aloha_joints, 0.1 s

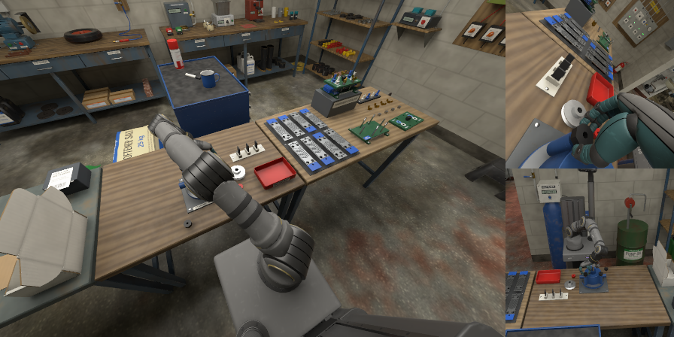R joints -36 48 -27 60 -12 94 121, 526 83 131, 0 0 -100, -28 -96 0, 23, tips 12 20 104, 21 56 105, 6 56 105. Torso joints 513. Base. Camera 8 125 659, 56 -28 -78, -45 -89 0
[-0.621, 0.839, -0.463, 1.056, -0.211, 1.645, 2.113, 0.28, 0.012, 0.020, 0.104, 0.021, 0.056, 0.105, 0.006, 0.056, 0.105, 0.513, 0.000, 0.000, 0.000]

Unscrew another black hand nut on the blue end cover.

[-0.640, 0.804, -0.461, 1.114, -0.244, 1.587, 2.065, 0.10, 0.014, 0.035, 0.101, 0.019, 0.046, 0.103, 0.005, 0.049, 0.102, 0.513, 0.000, 0.000, 0.000]
